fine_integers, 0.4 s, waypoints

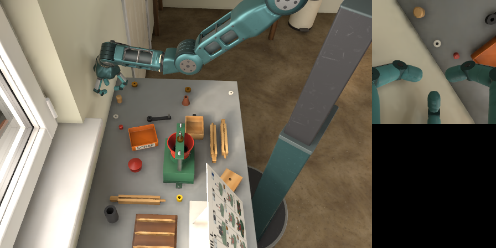R 595 224 172, 7 4 -100, -91 42 -4, 36, tips 0 -26 136, 22 13 136, -23 13 136. Base. Camera -158 759 1042, 36 -52 -78, -80 -60 3
59467,22424,17218,-16483,25840,-15,3561,0,-2622,13628,2244,1296,13626,-2267,1309,13621,0,0,0

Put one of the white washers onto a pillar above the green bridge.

59507,22470,7329,-16478,25812,-19,3633,0,-2617,13610,2288,1279,13641,-2288,1279,13631,0,-1,-2
